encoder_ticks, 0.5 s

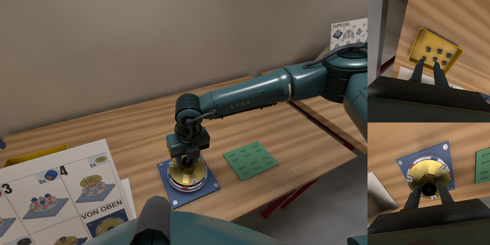R joints 92 24 -111 106 -94 70 -109, 398 -62 100, -1 0 -100, 19 -98 0, 43. L joints 102 68 -114 78 97 -78 34, 478 492 167, 2 0 -100, 44 -90 0, 26. Torso joints 486. Base. Head -8 45. Camera 110 -11 566, 70 -10 -71, -14 -99 0
3090,2322,784,3250,981,2844,808,43,3208,2825,755,2931,3148,1161,2432,26,486,0,0,2048,1959,2562

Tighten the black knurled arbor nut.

3103,2320,771,3251,992,2831,189,3,3209,2825,756,2931,3148,1160,2432,26,486,0,0,2048,1960,2562
